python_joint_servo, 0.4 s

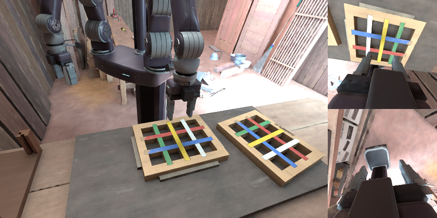R joints -12 5 19 127 0 29 12, 325 -130 164, 0 0 -100, 0 -100 0, 94. L joints 49 3 28 112 1 37 1, 269 423 175, 1 0 -100, 77 -64 1, 60. Torso joints 675. Base. Camera 687 613 520, -69 -42 -58, -54 84 4
right.servo_j([-0.217, 0.091, 0.324, 2.225, 0.000, 0.503, 0.217])
right.gripper.move(0.094)
left.servo_j([0.850, 0.060, 0.486, 1.952, 0.017, 0.638, 0.016])
left.gripper.move(0.060)
torso.move(0.675)
base.move(0.000, 0.000, 0.000)

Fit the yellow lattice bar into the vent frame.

finish()
